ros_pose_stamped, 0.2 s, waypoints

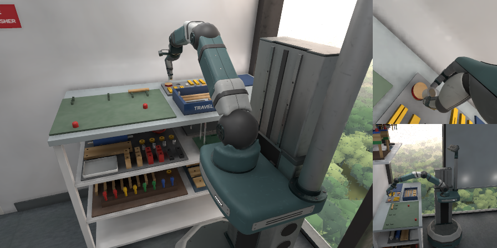R 74 -733 77, 0 2 -100, 0 -100 -2, 11, tips 15 28 124, 15 63 125, 7 44 64. Base. Camera 371 484 460, -27 -83 -49, -95 31 1
pose: {position: {x: 0.0740, y: -0.7334, z: 0.0769}, orientation: {x: -1.000, y: -0.001, z: 0.001, w: 0.009}}
gripper: {position: 0.0110}
thumb: {thumb_x: 0.0149, thumb_y: 0.0279, thumb_z: 0.1241}
index: {index_x: 0.0152, index_y: 0.0633, index_z: 0.1249}
middle: {middle_x: 0.0067, middle_y: 0.0444, middle_z: 0.0637}
base: {forward: 0.0000, left: 0.0000, turn_left: 0.000}

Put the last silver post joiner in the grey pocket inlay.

pose: {position: {x: 0.0302, y: -0.7515, z: 0.0687}, orientation: {x: -1.000, y: 0.025, z: 0.001, w: 0.009}}
gripper: {position: 0.0000}
thumb: {thumb_x: 0.0155, thumb_y: 0.0377, thumb_z: 0.1220}
index: {index_x: 0.0168, index_y: 0.0545, index_z: 0.1222}
middle: {middle_x: 0.0067, middle_y: 0.0445, middle_z: 0.0636}
base: {forward: 0.0001, left: 0.0000, turn_left: 0.000}
